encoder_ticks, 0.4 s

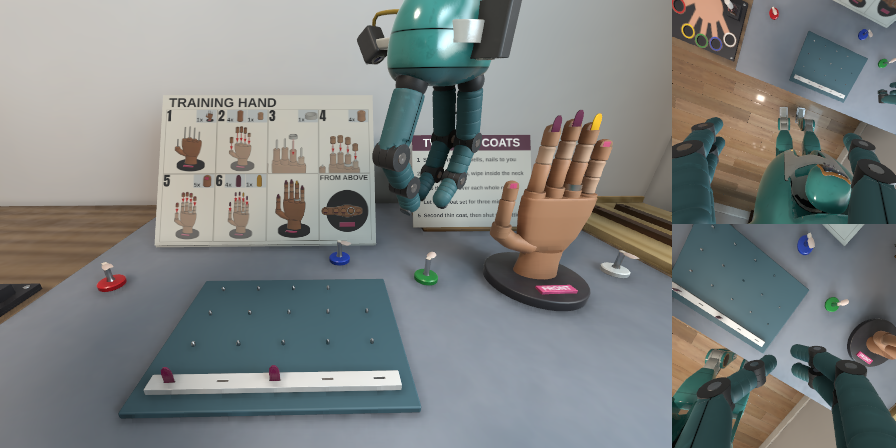R joints 110 72 -91 124 -83 77 -36, 399 -187 185, 5 -4 -100, 34 -94 5, 15, tips 0 -17 145, 12 15 146, -12 15 147. L joints 125 63 -67 110 -56 103 -9, 353 113 406, 0 0 -100, 0 -100 0, 126, tips 0 75 145, 12 -74 147, -12 -74 147. Torso joints 461. Base. Head -20 24. Camera 194 -31 262, 86 -31 -41, -34 -94 0
3299,2864,1015,3463,1103,2921,1638,15,0,-17,145,12,15,146,-12,15,147,3476,2765,1289,3297,1415,3218,1944,126,0,75,145,12,-74,147,-12,-74,147,461,0,0,2048,1822,2320

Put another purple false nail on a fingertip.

3238,2616,982,3383,1007,2848,1802,15,0,-16,145,12,15,146,-12,16,147,3479,2765,1291,3298,1417,3220,1947,126,0,75,145,12,-74,147,-12,-74,147,460,0,0,2048,1821,2320
